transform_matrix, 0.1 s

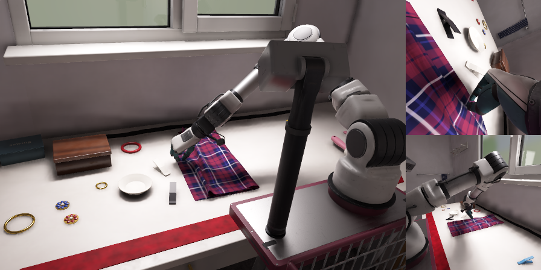R 748 255 16, 44 -8 -90, 0 100 -8, 0, tips 14 36 124, 16 55 125, 7 44 74, -10 40 66. Camera -200 615 652, 80 -38 -47, -40 -92 6
matrix: -0.899 0.002 0.437 0.748 -0.035 0.997 -0.076 0.255 -0.436 -0.083 -0.896 0.016; gripper: 0.000; thumb: 0.014 0.036 0.124; index: 0.016 0.055 0.125; middle: 0.007 0.044 0.074; ring: -0.010 0.040 0.066

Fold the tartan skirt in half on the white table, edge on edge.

matrix: -0.902 0.001 0.433 0.748 -0.040 0.996 -0.085 0.257 -0.431 -0.094 -0.898 0.015; thumb: 0.017 0.053 0.117; index: 0.019 0.037 0.118; middle: 0.007 0.044 0.071; ring: -0.010 0.040 0.063
